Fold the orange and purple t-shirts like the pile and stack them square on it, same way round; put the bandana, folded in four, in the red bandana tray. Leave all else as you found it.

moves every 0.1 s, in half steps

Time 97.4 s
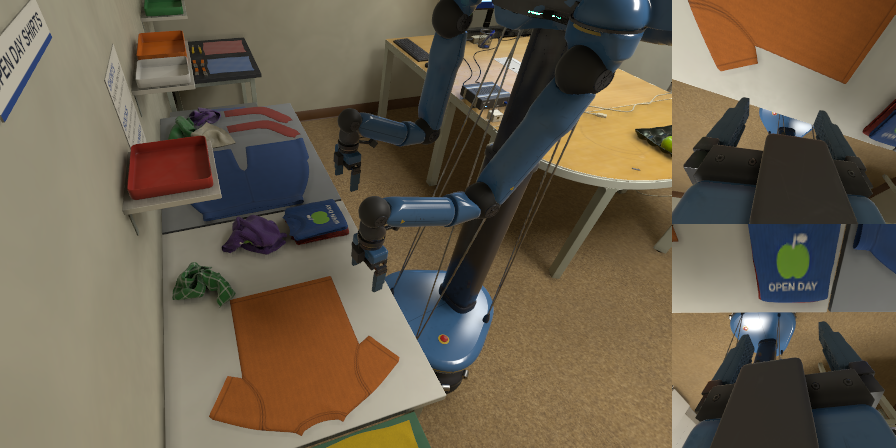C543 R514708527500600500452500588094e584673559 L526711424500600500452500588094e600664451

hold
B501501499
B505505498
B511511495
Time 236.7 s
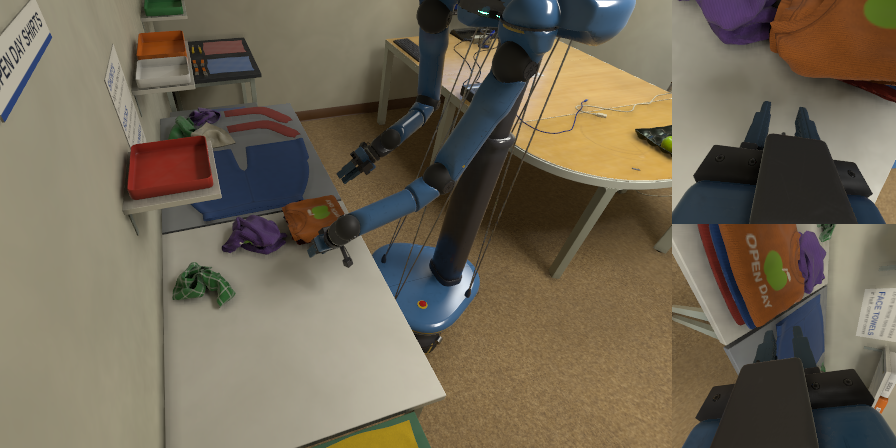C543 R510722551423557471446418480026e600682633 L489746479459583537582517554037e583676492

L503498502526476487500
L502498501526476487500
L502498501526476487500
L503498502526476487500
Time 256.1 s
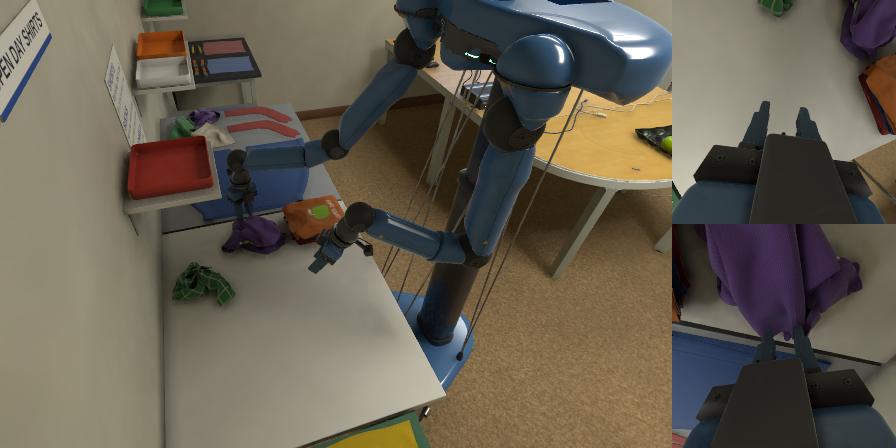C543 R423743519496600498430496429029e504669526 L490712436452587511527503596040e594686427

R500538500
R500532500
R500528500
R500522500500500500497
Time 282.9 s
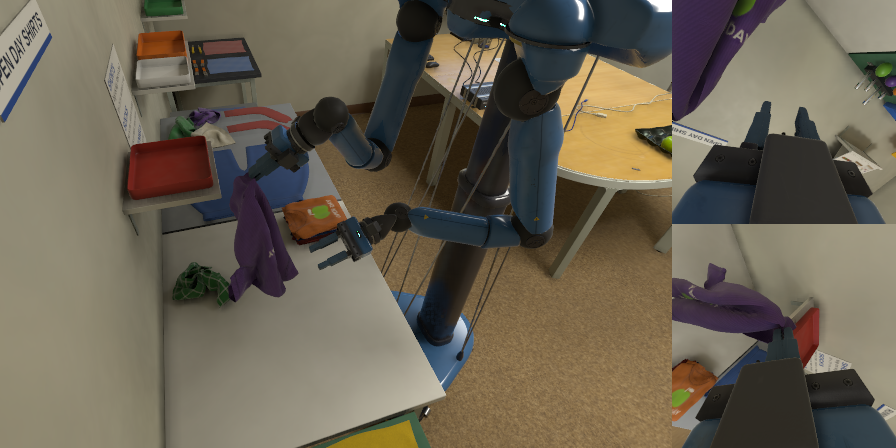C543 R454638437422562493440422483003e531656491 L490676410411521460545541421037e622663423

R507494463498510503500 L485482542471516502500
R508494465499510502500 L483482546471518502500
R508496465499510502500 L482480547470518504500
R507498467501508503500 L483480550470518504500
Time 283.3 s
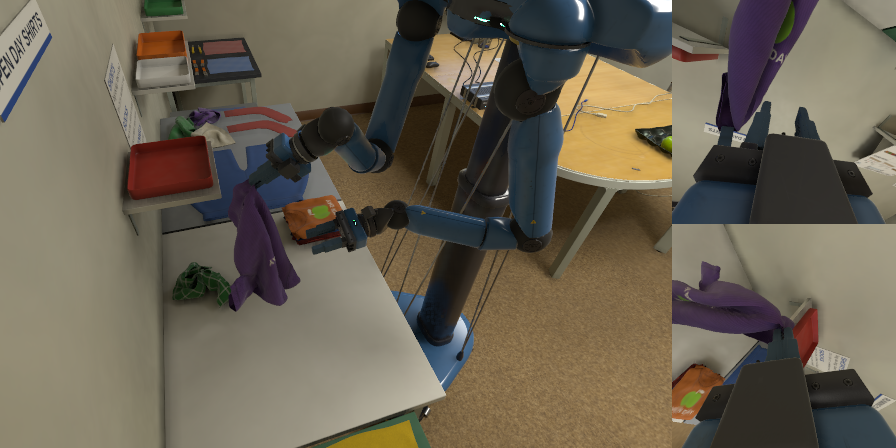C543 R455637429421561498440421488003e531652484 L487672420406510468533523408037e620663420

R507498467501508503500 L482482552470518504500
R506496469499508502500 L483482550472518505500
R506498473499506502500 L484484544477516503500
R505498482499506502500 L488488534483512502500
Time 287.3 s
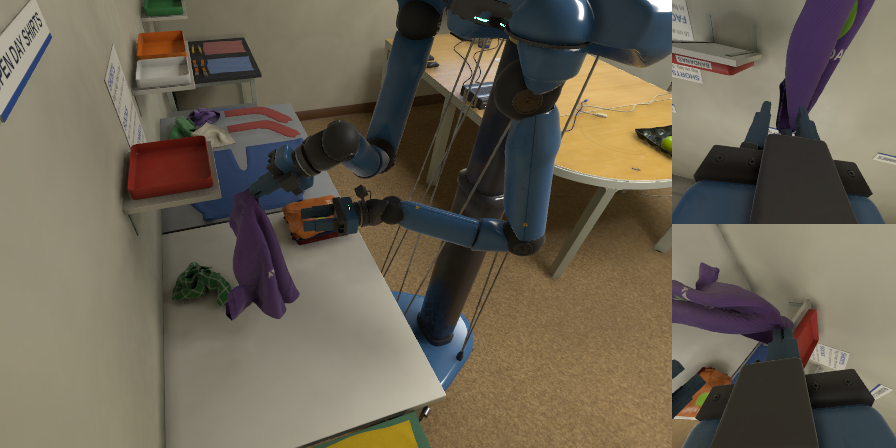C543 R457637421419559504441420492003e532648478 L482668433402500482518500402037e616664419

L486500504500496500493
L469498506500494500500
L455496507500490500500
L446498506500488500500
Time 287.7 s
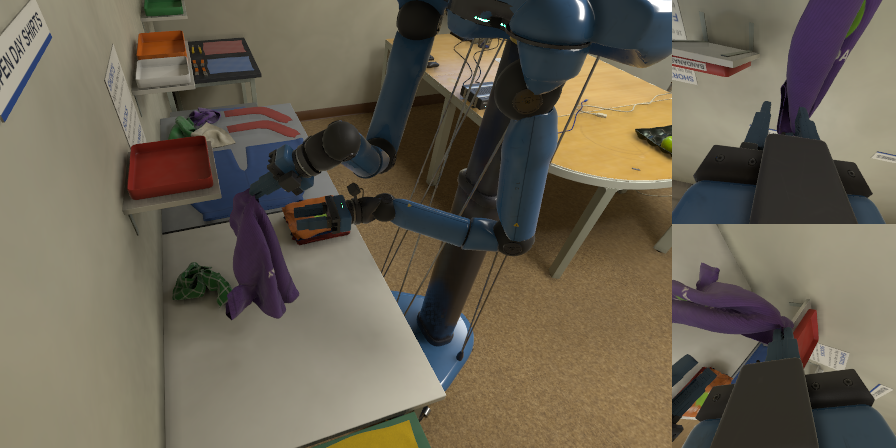C543 R457637421419559504441420492003e532648478 L477667434403500477523500403033e609666421

L441500506500488500500
L442498502500488500500
L450498495500490500500
L458498490500494500500
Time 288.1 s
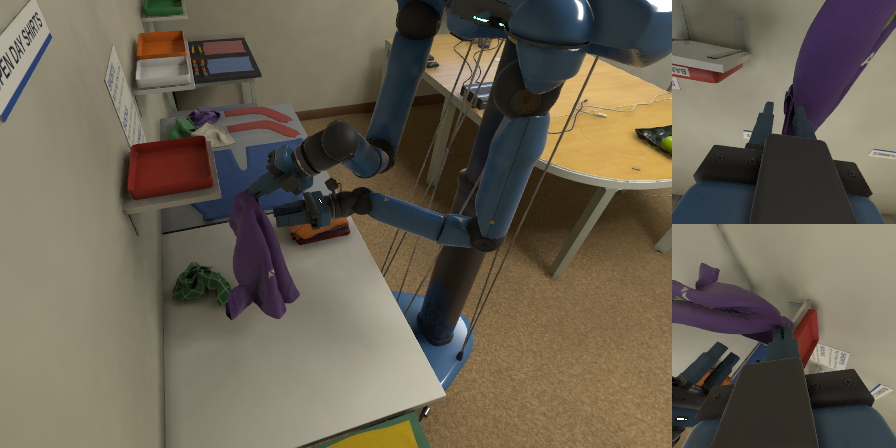C543 R457637421420559504441420492003e532648478 L464667434405500469531500405030e595668425

L465498489500496500500
L469500490500496500500
L469500490
L469498490500498500500
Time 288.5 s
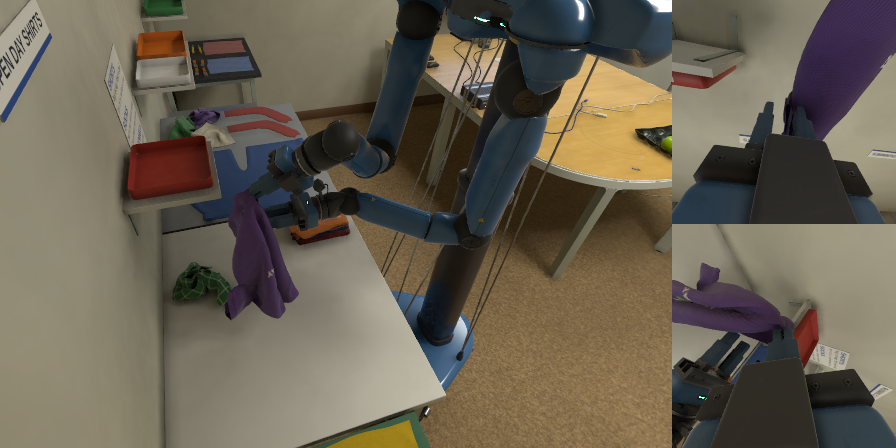C543 R457637421419559504441420492003e532648478 L456667432406499466534500406030e588668428

L474500490
L482500492
L491500495
hold
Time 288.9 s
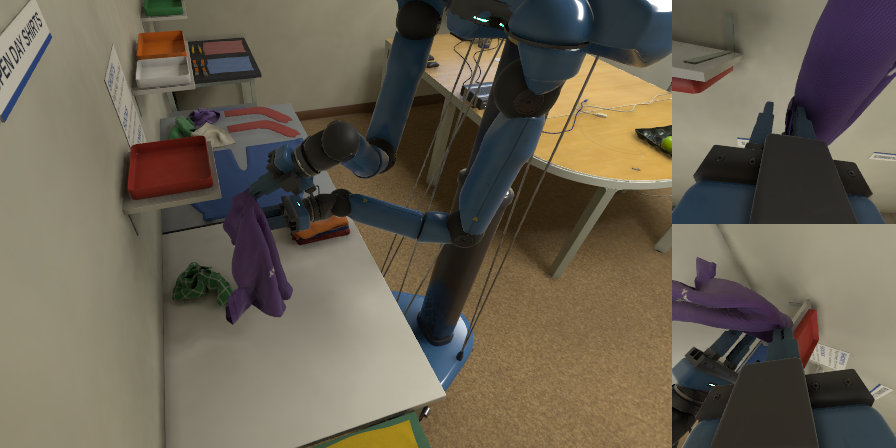C543 R457637421420559504441420492003e532648478 L452667430406500466534500406030e584668429

hold
hold
hold
hold
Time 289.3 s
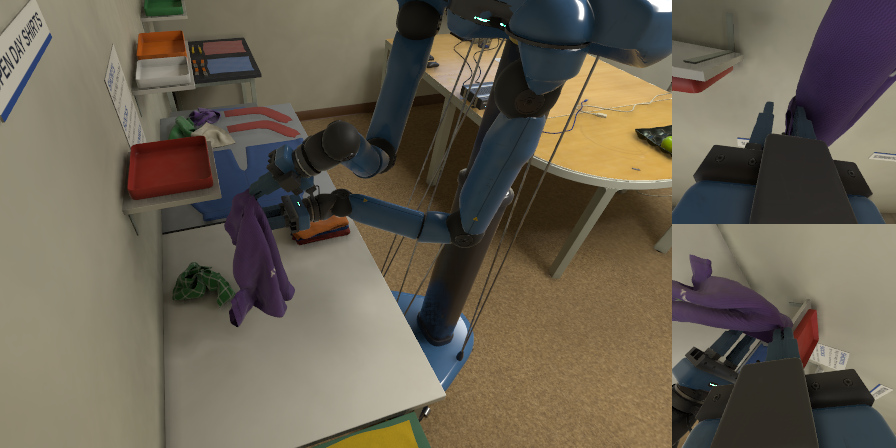C543 R457637421419559504441420492003e532648478 L452667430406500466534500406030e584668429

L501498503
hold
hold
hold
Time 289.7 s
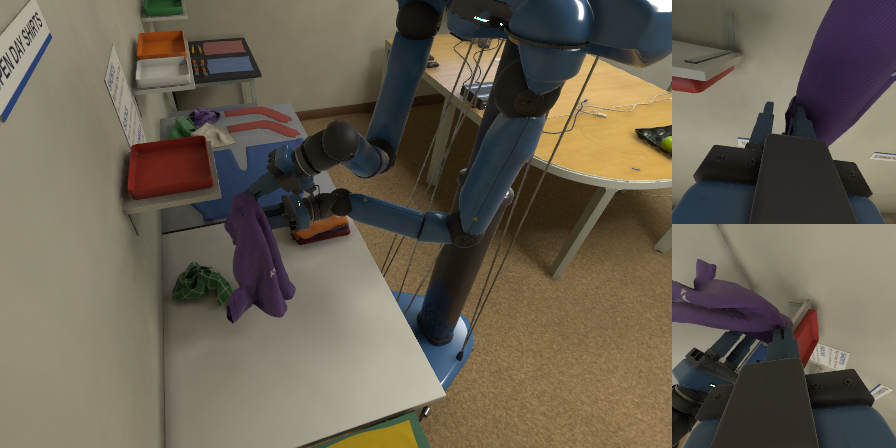C543 R457637421419559504441420492003e532648478 L452667431406500466534500406030e584668429

hold
L500500500
hold
hold
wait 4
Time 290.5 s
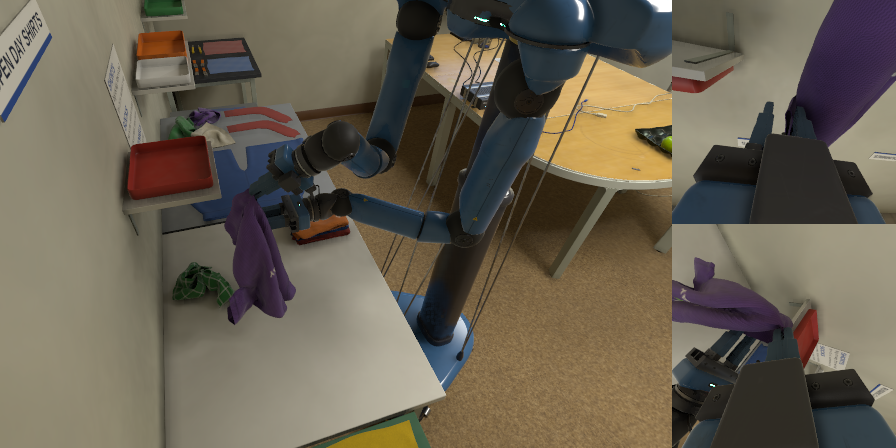C543 R457637421419559504441420492003e532648478 L452667430406500466534500406030e584668429

L494500499500498500470
L487500495
hold
hold
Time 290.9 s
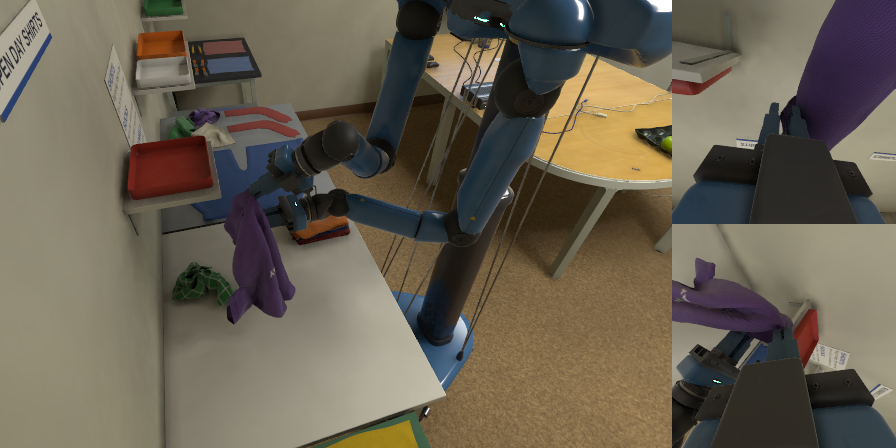C543 R457637421420559504441420492003e532648478 L450667430406500465535500406009e583668429

hold
hold
L500498500
hold
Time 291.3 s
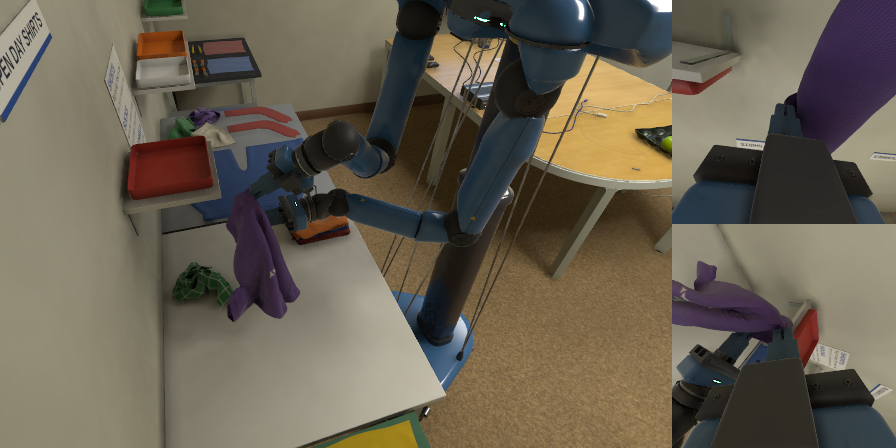C543 R457637421419559504441420492003e532648478 L450667430406500465535500406003e583668429

hold
hold
hold
hold
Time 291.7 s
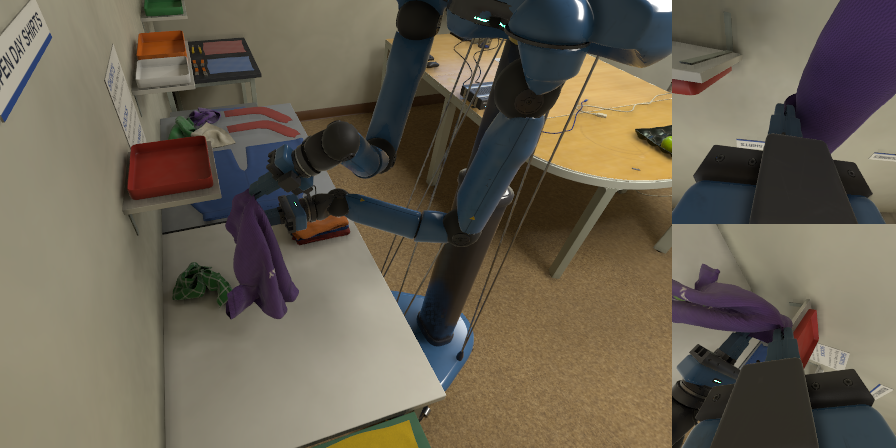C543 R457637421420559504441420492003e532648478 L450667430406500465535500406003e582668429

hold
hold
hold
hold
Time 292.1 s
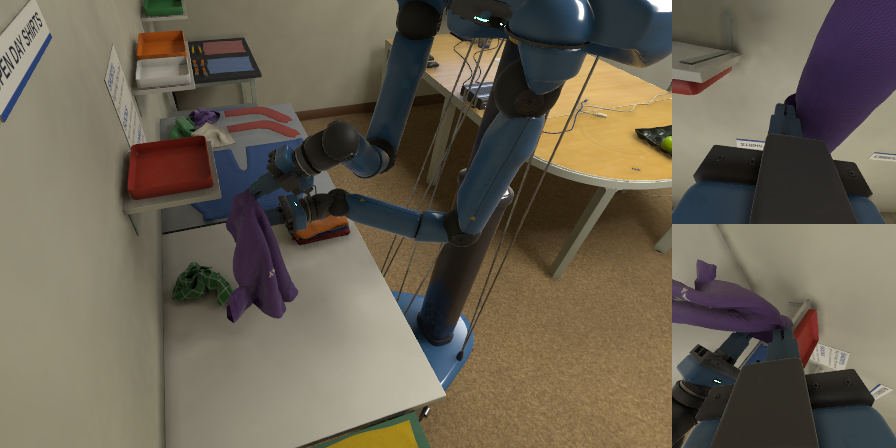C543 R457637421419559504441420492003e532648478 L450667430406500465535500406003e582668429

hold
hold
hold
hold
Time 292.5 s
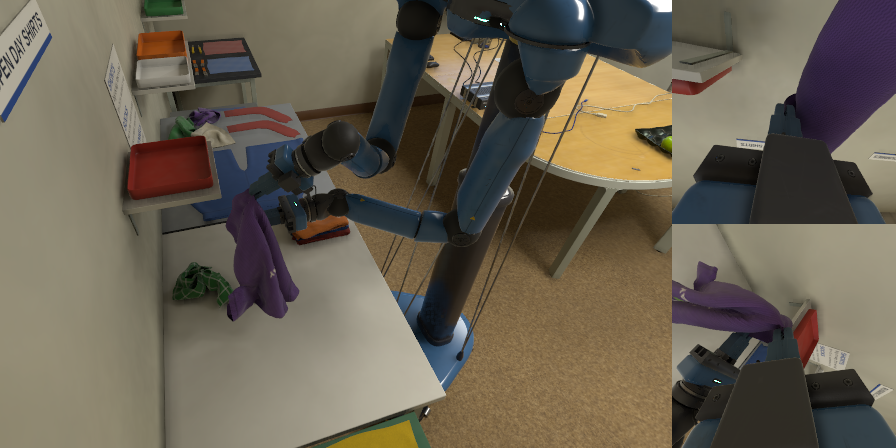C543 R457637421419559504441420492003e532648478 L450667430406500465535500406003e582668429

hold
hold
hold
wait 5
R500498500502500501540
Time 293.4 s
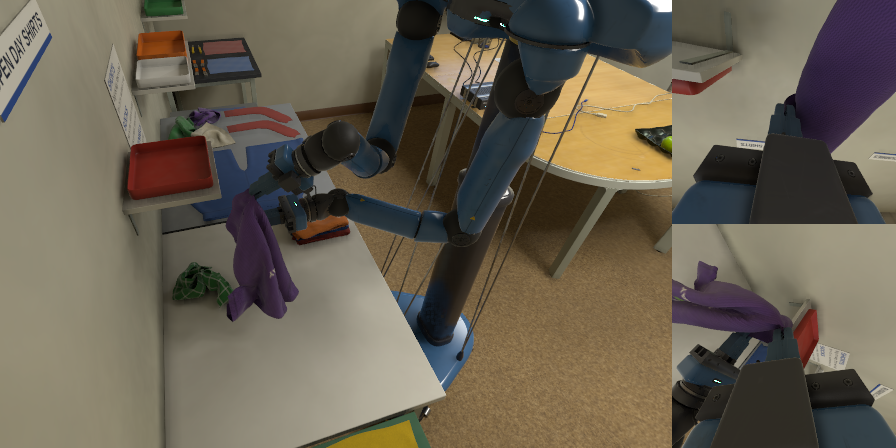C543 R457637421419559504441420492003e532648478 L450667430406500465535500406003e582668429

R500498500502500501540
R502498501500500500540
R502500501498500499540
R500500500500500500532
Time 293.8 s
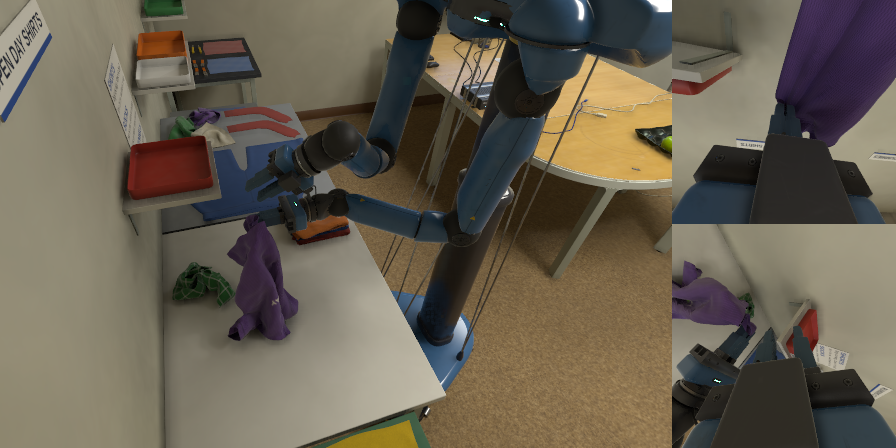C543 R457637421420559504441420492034e532648478 L450667430406500465535500406003e582668429

hold
hold
hold
R502498501
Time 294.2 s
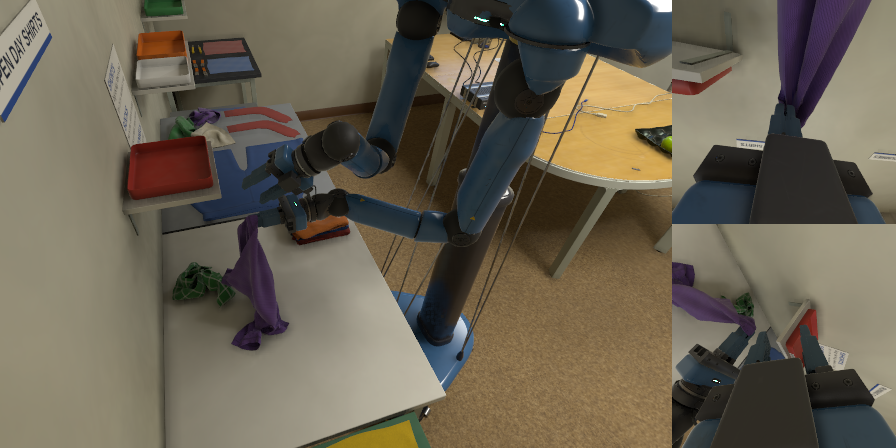C543 R457637421419559505441420492044e532648478 L450667430406500465535500406003e582668429

R499488513500494500500 L501498498503502499500
R497476530500484500500 L502498497507502499500
R492468551500478500500 L503500495511500497500
R490466568498476499500 L504498493515500494500
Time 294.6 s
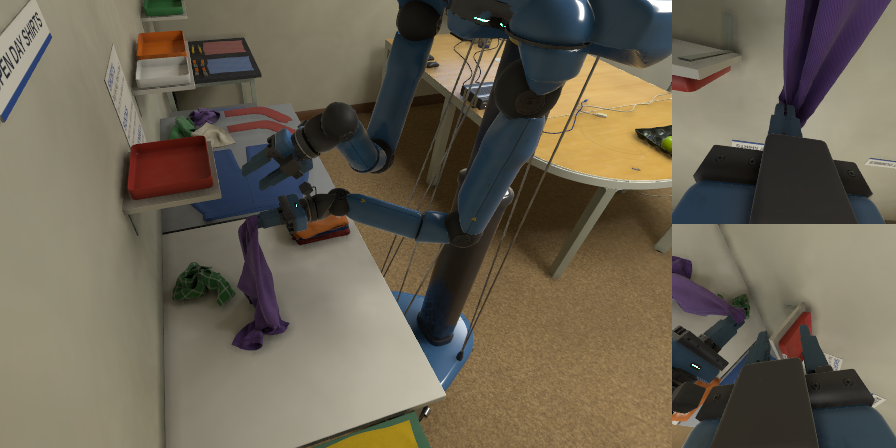C543 R456631429419559494442420485044e531651482 L451667429406504466535505406003e583668429

R488474578489488499500 L504496489522498494500
R489488581479504497500 L506496485527498492500
R489496572475516495500 L506496485527498492500
R493498561473522494500 L507494488527498492500
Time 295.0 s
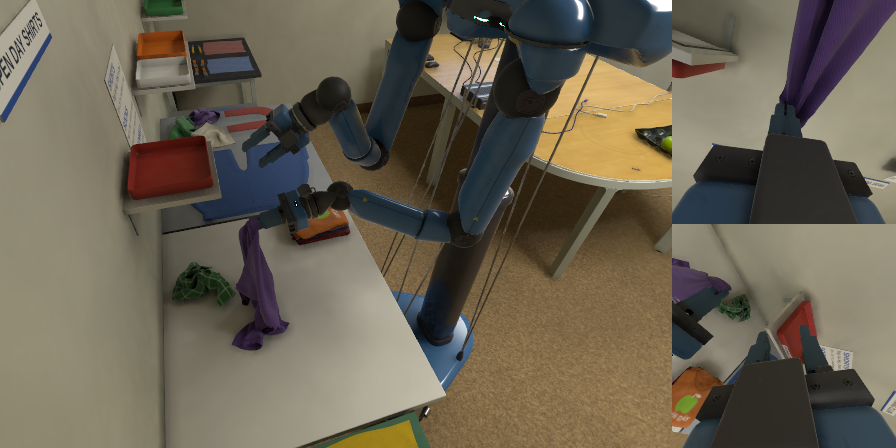C543 R454628446421560488440420500044e530656492 L452666426407516466536521409003e584668429

R496498553473524494500 L507492488525498491500
R496498548474526497500 L506492490523498492500
R495498545474526497500 L504492489524496495500
R498498545475526495500 L504490489525496493500
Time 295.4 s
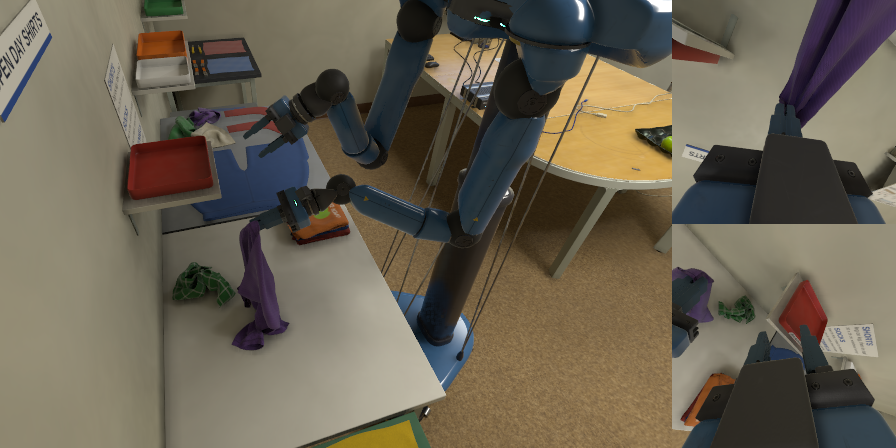C543 R453628456420560491440425527044e529658497 L453665423409527468540535415003e583668429

R499500543474524497500 L506490490527494492500
R500500541473524499500 L507488488529494493500
R504502541472520500500 L506484485531492494500
R507506541473516503500 L508482486531490494500
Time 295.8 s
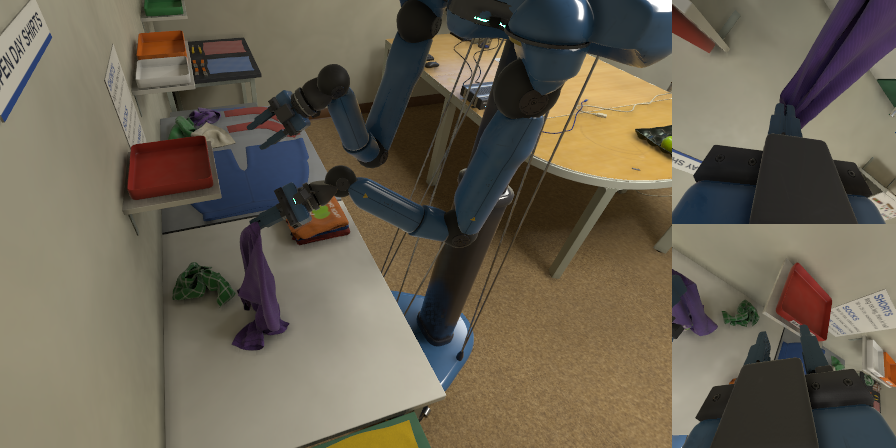C543 R453629465419558491446433551044e531660502 L454662420412538471546551427003e580668429

R507518541474514506500 L508478486532488495500
R509532537475512507500 L510472487532488495500
R510544535478510506500 L510468487533486494500
R510552531480508507500 L509466489533486494500
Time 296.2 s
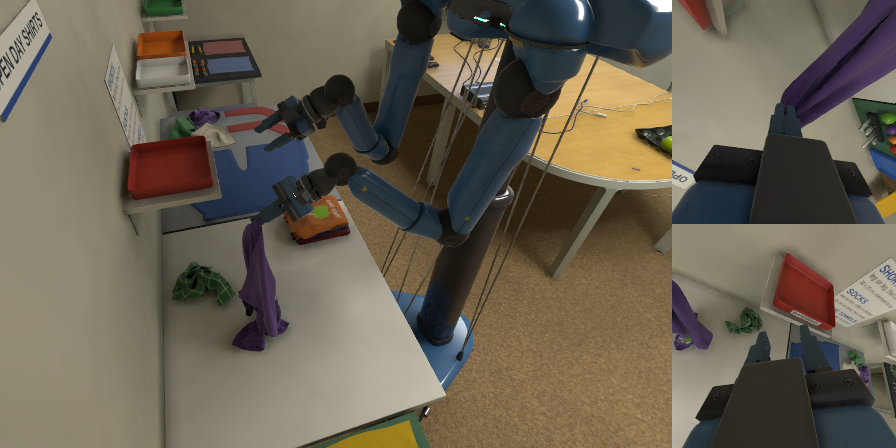C543 R455636473416553489454442567044e540666514 L456656417417549474555565447003e575667428

R511556529478508506500 L509464489532484495500
R512560527478508506500 L509462489532484495500
R514562524478508506500 L509462489532484495500
R514562520478506506500 L509462489531484497500
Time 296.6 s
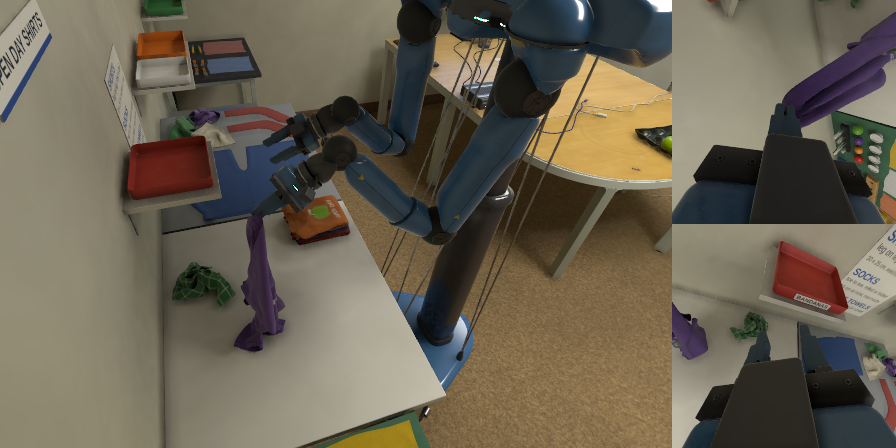C543 R458650479413546485461452579044e556668530 L458648415422558478562573471003e566665428

R517560514475508507500 L507462492531484497500
R518556508472508505500 L506462494531484497500
R520554502470508504500 L506464494531482499500
R519552499468508505500 L506466494530482501500
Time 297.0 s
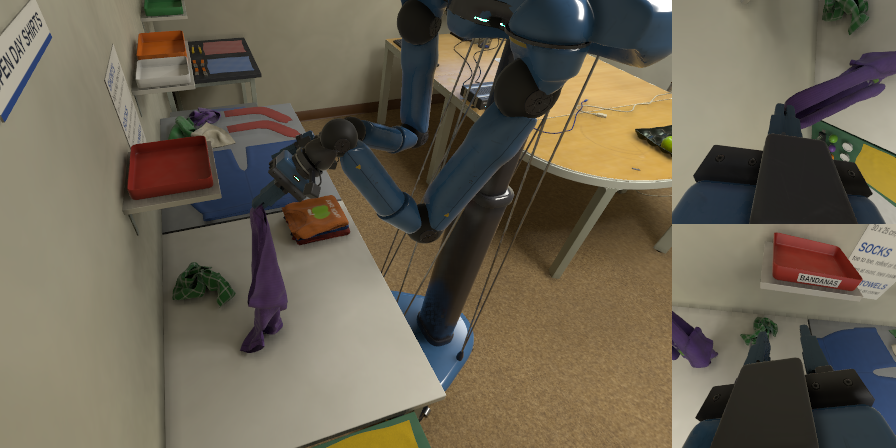C543 R462662480410539482468469589044e569667541 L459640414425564483565576497003e557662426

R519550495466508504500 L505468496529482502500
R521548491464508503500 L506468497528482504500
R523548488463506504500 L506466497525480505500
R522548485463506504500 L505468496525480505500
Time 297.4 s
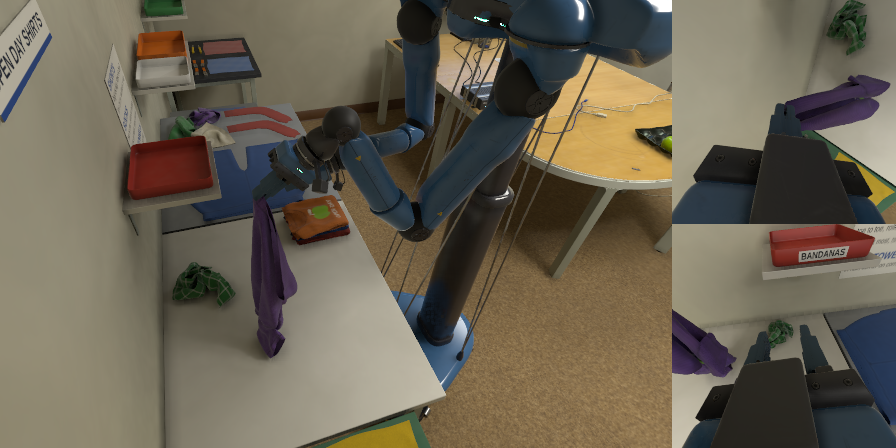C543 R466673478408530477474493596044e575664549 L461633413425565485561576522003e552660425

R523546483466506504500 L504468497527478506500
R522544481468506505500 L505470498527478506500
R522542478470504504500 L504470500527478506500
R522540478475504504500 L503472499528478507500
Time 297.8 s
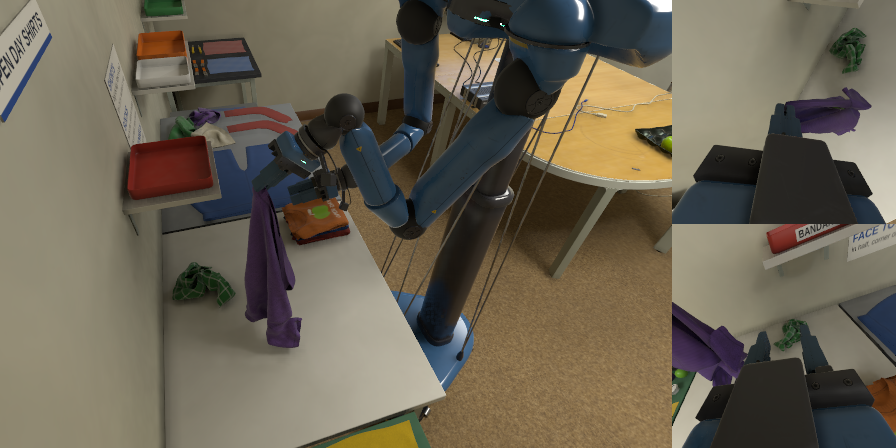C543 R471683474406522475477514596044e574664553 L461626413425565486552571547003e547657424

R521534475483502506500 L503476499528478507500
R520528472490500506500 L504478500528478507500
R519526470494500506500 L504478500528478507500
R519524470499500506500 L502480501528478507500
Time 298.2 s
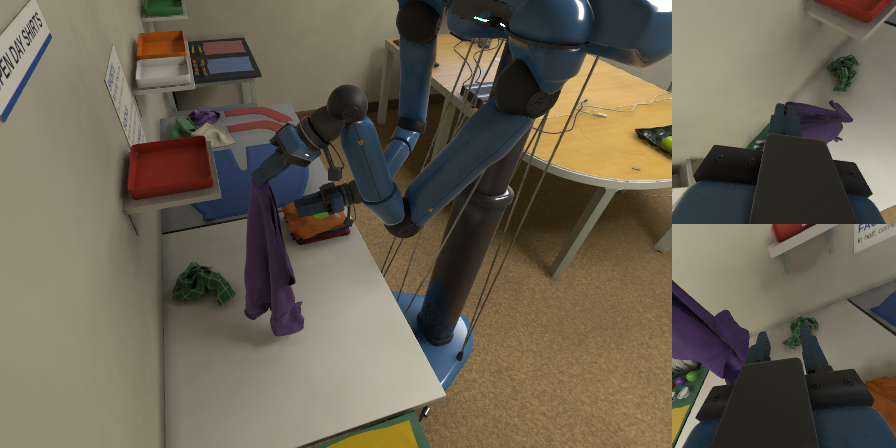C543 R476690467405515474477520595044e569665553 L462621413424564487539560569003e543655423

R521524466501498507500 L502482501528478507500
R521522463502494508500 L502482501527478509500
R521520459505492507500 L504484500527478509500
R521518459506492506500 L504484500527478509500
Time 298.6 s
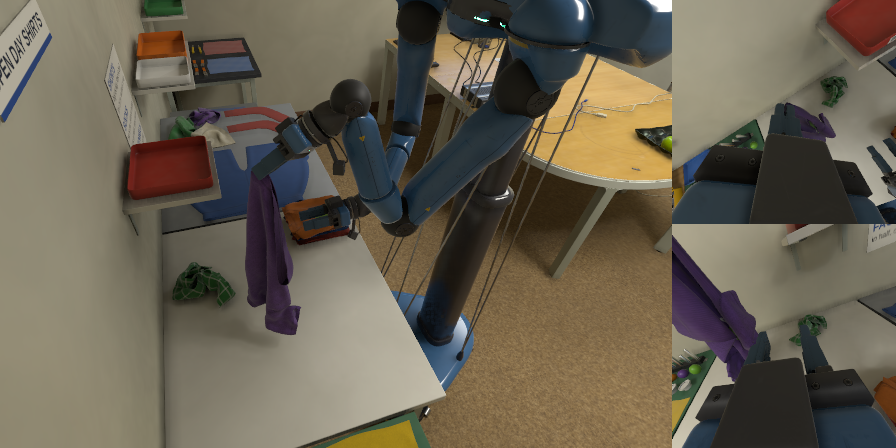C543 R480694459405510470472516595044e564666549 L463618413423562488523545586003e541654423

R522516457508490507500 L502486501527478509500
R521516454509490508500 L502488501526478508500
R520512452511488509500 L502490501526478508500
R521508450512484507500 L502492501527478509500
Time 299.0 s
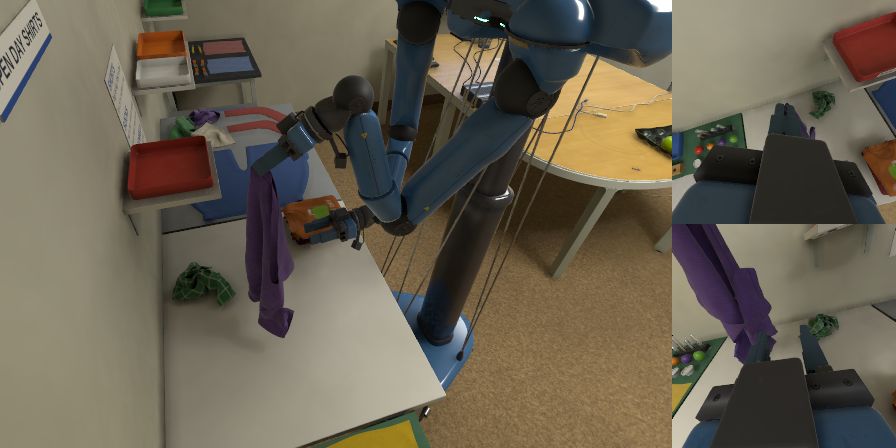C543 R485697449407507463463507593044e560667544 L463615413421560487505528596003e541654423

R517506457513484505500 L502494501523480508500
R512504466510486506500 L502496501518484505500
R507502479507492504500 L502496501510490503500
R504500493
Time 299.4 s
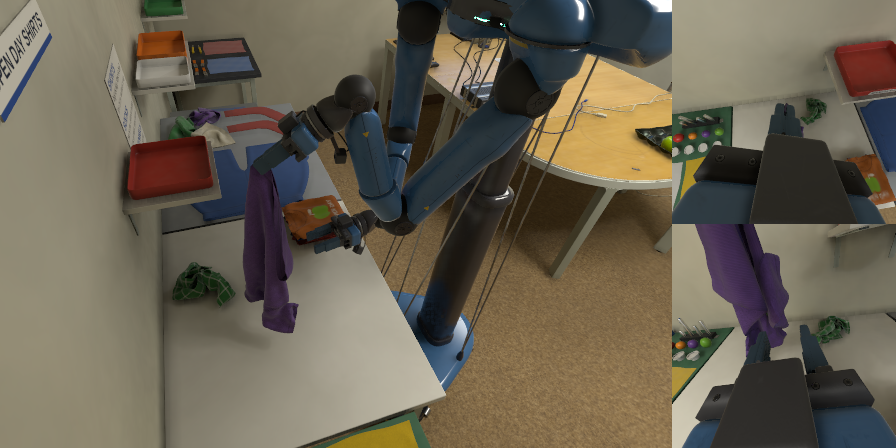C543 R487698442410507456456499590044e559668541 L463615413420559485494517598003e541654424

hold
hold
hold
R500498500
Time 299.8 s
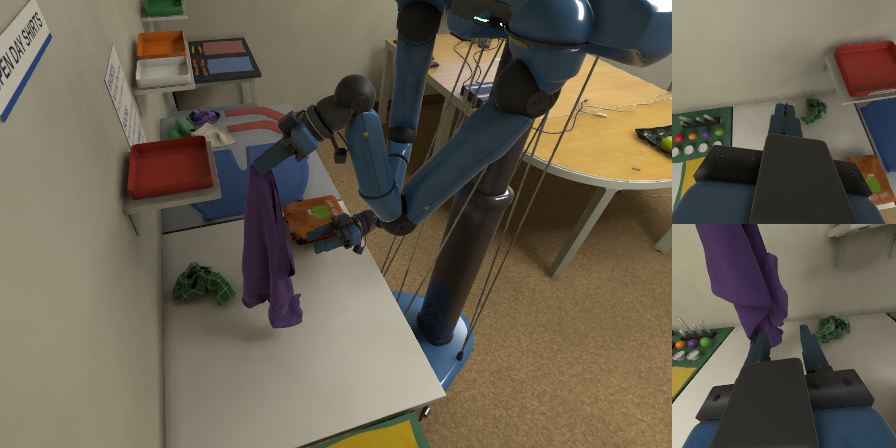C543 R487698442410507456456499590044e559668541 L463615413420559485494517598003e541654424

hold
L501500498502500501500
hold
hold
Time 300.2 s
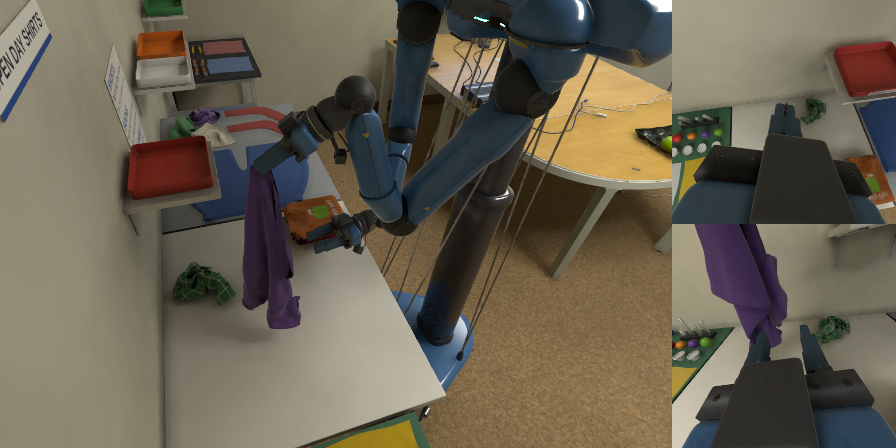C543 R487698442410507456456499590044e559668541 L463615413420559486495516599003e541654423

hold
hold
hold
hold
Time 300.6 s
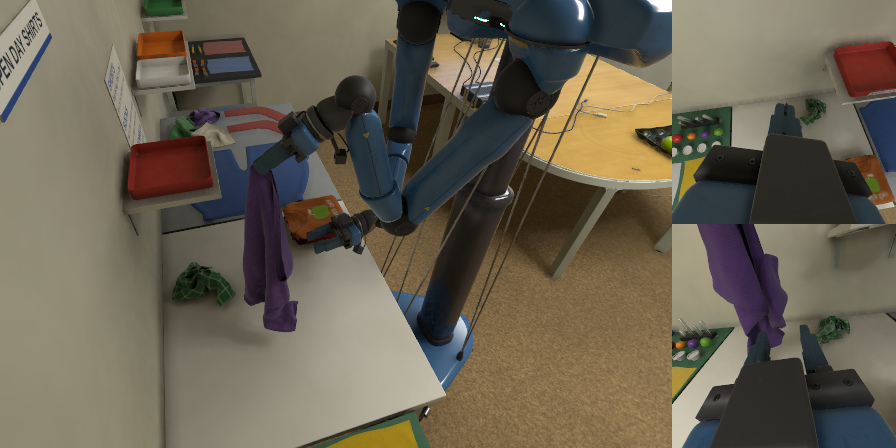C543 R487698442410507456456499590044e559668541 L463615413420559486495516599003e541654423

hold
hold
hold
hold
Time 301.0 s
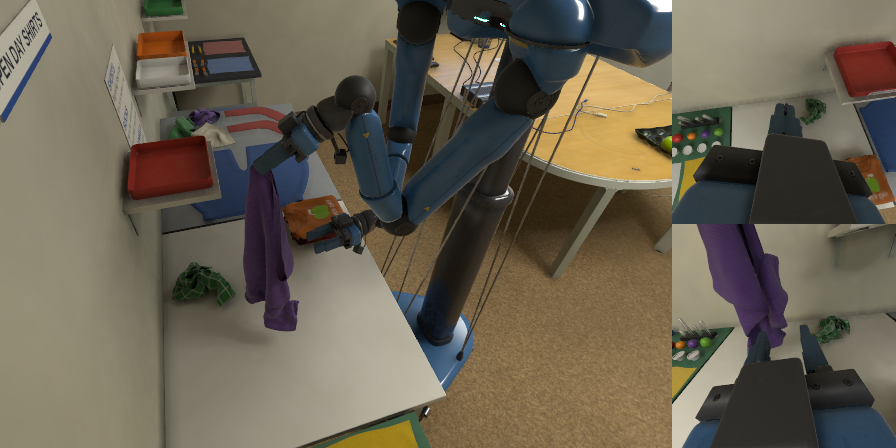C543 R487698442410507456456499590044e559668541 L463615413420559486495516599003e541654423

hold
hold
hold
hold
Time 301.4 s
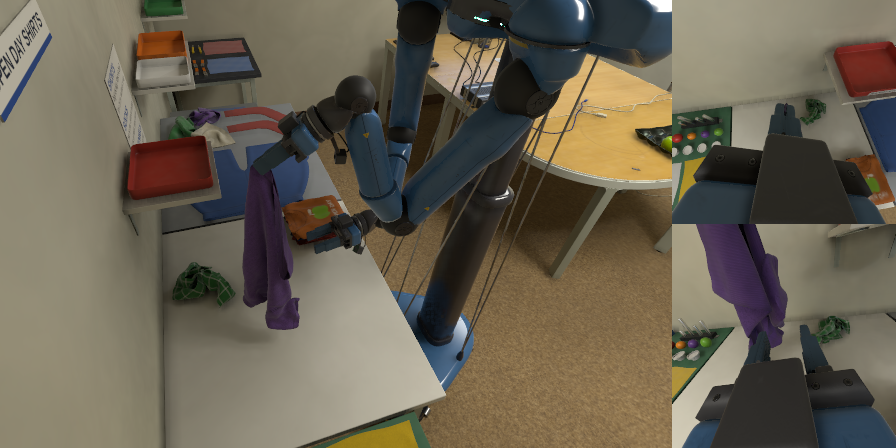C543 R487698442410507456456499590044e559668541 L463615413420559486495516599003e541654423

hold
hold
hold
R499498497 L497498501503494502500
R500494496500502500500 L495498502507488504500
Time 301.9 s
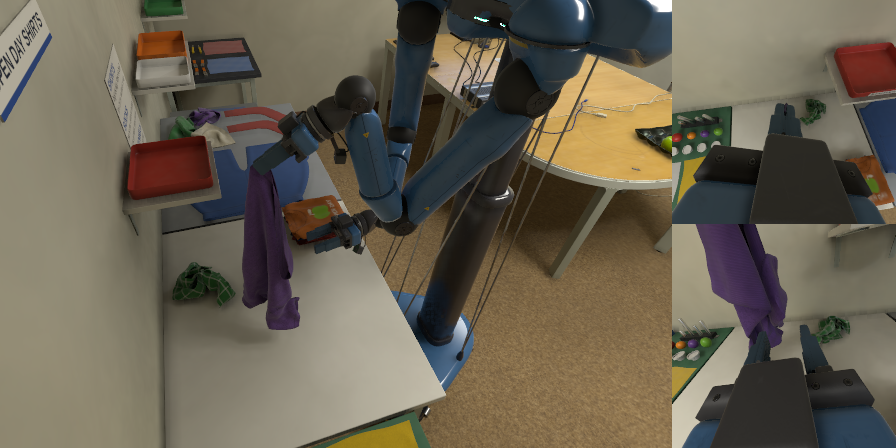C543 R487698442410507456456499590044e559668541 L463615413420558485493515599003e541654424

R500490491500504500500 L492498502509482505500
R501490489500506500500 L488498500510478506500
R500490488500506500500 L488498500511476509500
R499490490499506502500 L488498500511476509500
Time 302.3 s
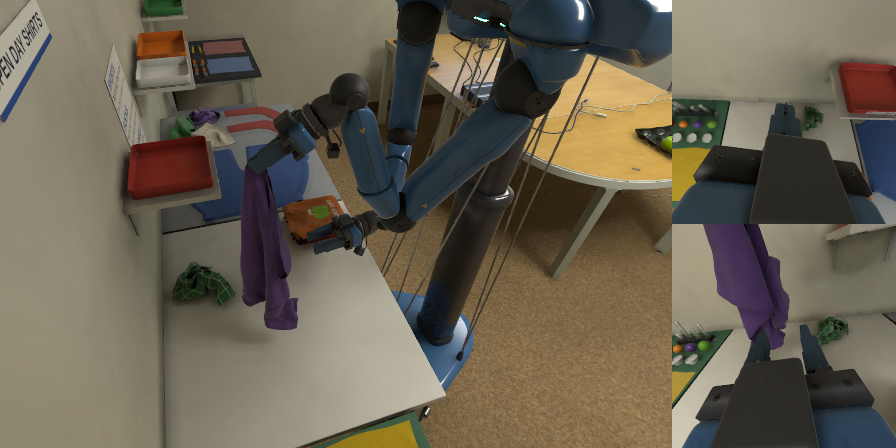C543 R487696440409507459459499591044e558668538 L461614413420556477477507597003e541654427

R499488490499506502500 L489498503512476507500
R500488491500506500500 L490498501512476507500
R501490489500504500500 L490498501513476510500
R500490488500504500500 L488498500511476509500
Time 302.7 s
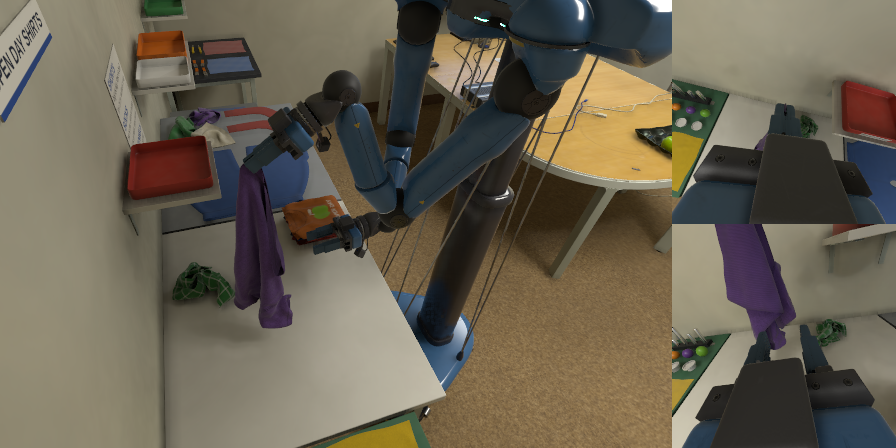C543 R487694438407506463463499593044e557668535 L458614413422554468460496591003e540653430

R499490490500506500500 L489498503512478507500
R499490493499506502500 L490498501512478507500
R500494496 L490496501511476509500
R501498498 L490498501511478509500
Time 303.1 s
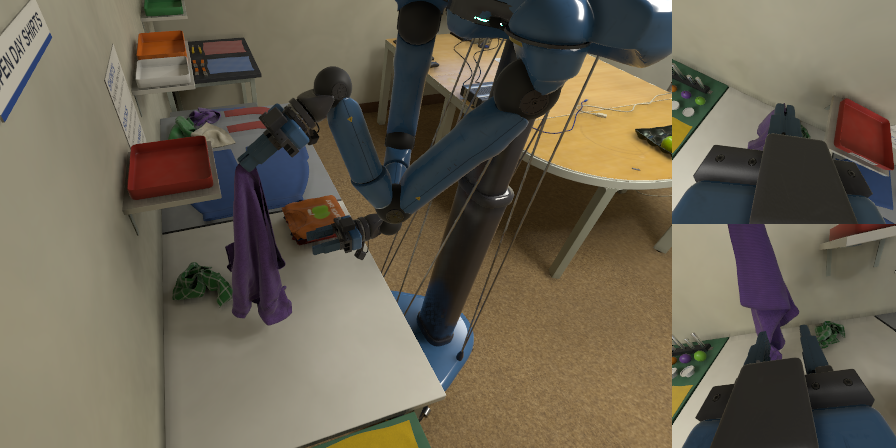C543 R487692436406505466466500594044e556668532 L456614413426553459445485582003e538652433

L495498502507486504500
hold
hold
hold
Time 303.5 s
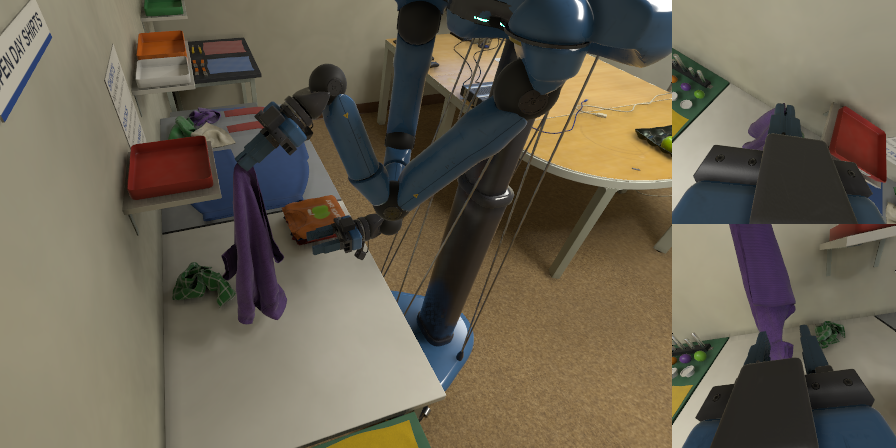C543 R487692436406505466466500594044e556668532 L455614414428553457440482578003e538651434

hold
R500500500
hold
hold
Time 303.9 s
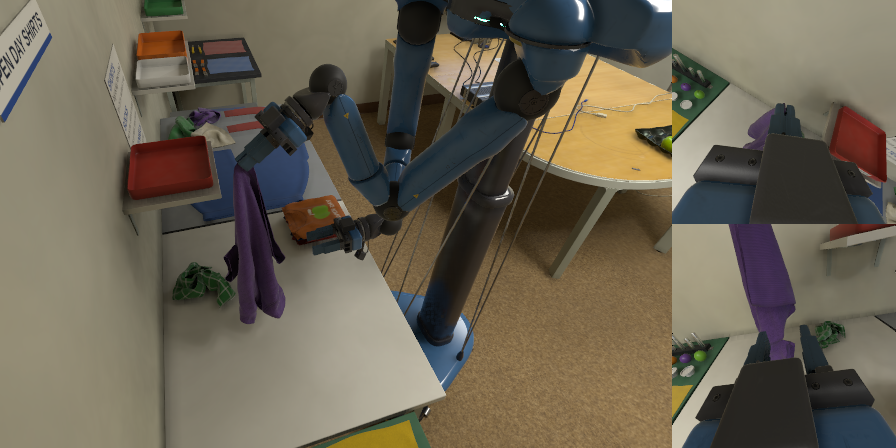C543 R487692436406505466466500594044e556668532 L455614413427553457440482578003e538651434

hold
hold
hold
hold
